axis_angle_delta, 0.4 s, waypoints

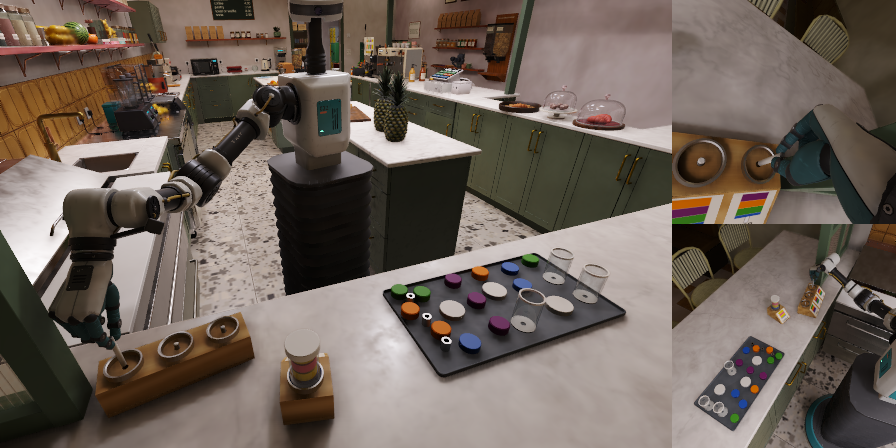R 499 -674 139, 0 0 -100, 89 -45 0, 0, tips 16 37 124, 17 56 125, 7 45 62, -10 43 56, -22 41 51. Base. Camera 1051 -531 580, -77 42 -48, 49 87 -2

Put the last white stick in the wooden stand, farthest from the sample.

position: 0.0 0.0 -3.0; thumb: 0.1 0.9 -0.3; index: 0.1 -0.9 -0.3; middle: 0.0 0.0 0.0; ring: 0.0 0.0 0.0; little: 0.0 0.0 0.0
base: 0.0 0.0 0.0
